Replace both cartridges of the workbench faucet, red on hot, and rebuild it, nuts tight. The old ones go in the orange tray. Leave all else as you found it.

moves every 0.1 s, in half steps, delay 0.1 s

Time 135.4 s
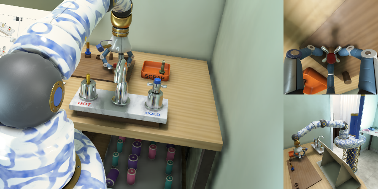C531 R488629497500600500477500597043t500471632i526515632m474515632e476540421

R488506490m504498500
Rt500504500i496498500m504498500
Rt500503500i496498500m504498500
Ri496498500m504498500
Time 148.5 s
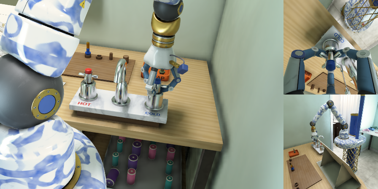C531 R519608430500600500401500489025t500479632i517510633m482510632e488489379

Rt500503500i496497500m504497500
Rt500501500i501500500m504497500
Rt500499500i501500500m504498500
Rt500501499i497498498m502499498
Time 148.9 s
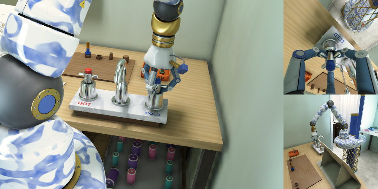C531 R519608430500600500401500489021t500480633i517509633m486508633e488489379

Rt500504497i493496496m504498496
Rt500504498
Ri494497497
Rm503498498
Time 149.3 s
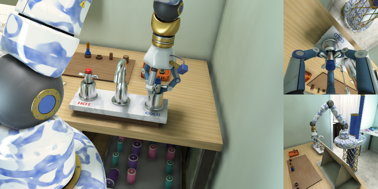C531 R519608430500600500401500489019t500481632i515509632m486508632e488489379

R500496500
R500486500
R500472500
R499454504
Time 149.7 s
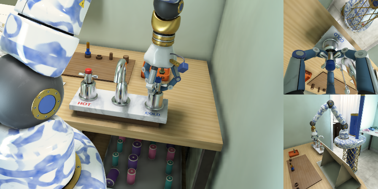C531 R519604430500600500401500489019t500481632i515509632m486507632e487488378

R499444510
R494460527
R492484548
R489514572t500504498i495496497m505498498
